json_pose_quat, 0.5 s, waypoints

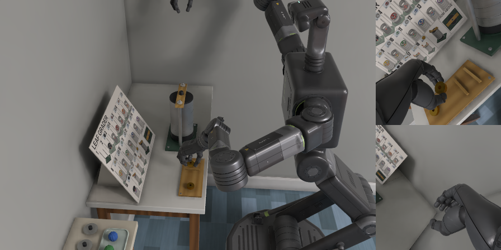R 508 -497 484, 0 0 -100, 95 30 0, 27, tips 15 26 124, 21 68 126, 4 68 125, -12 68 121, -28 70 109. L 430 74 75, 0 0 -100, -97 25 0, 22, tips 15 -28 124, 23 -66 126, 7 -65 125, -10 -40 61, -21 -40 55. Base. Camera 343 1272 1132, 7 -81 -59, -100 -8 0
{"right": {"position": [0.508, -0.497, 0.484], "rotation": [0.000, 0.592, 0.806, 0.001], "gripper": 0.027, "thumb": [0.015, 0.026, 0.124], "index": [0.021, 0.068, 0.126], "middle": [0.004, 0.068, 0.125], "ring": [-0.012, 0.068, 0.121], "little": [-0.028, 0.070, 0.109]}, "left": {"position": [0.430, 0.074, 0.075], "rotation": [0.002, -0.612, 0.791, -0.001], "gripper": 0.022, "thumb": [0.015, -0.028, 0.124], "index": [0.023, -0.066, 0.126], "middle": [0.007, -0.065, 0.125], "ring": [-0.010, -0.040, 0.061], "little": [-0.021, -0.040, 0.055]}, "base": [0.000, 0.000, 0.000]}

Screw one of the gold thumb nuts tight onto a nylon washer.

{"right": {"gripper": 0.028, "index": [0.021, 0.069, 0.126], "little": [-0.027, 0.071, 0.109]}, "left": {"position": [0.417, -0.010, 0.177], "rotation": [0.002, -0.612, 0.791, 0.000], "gripper": 0.007, "thumb": [0.016, -0.040, 0.121], "index": [0.023, -0.058, 0.124], "middle": [0.006, -0.059, 0.123], "ring": [-0.010, -0.041, 0.058], "little": [-0.021, -0.041, 0.051]}}
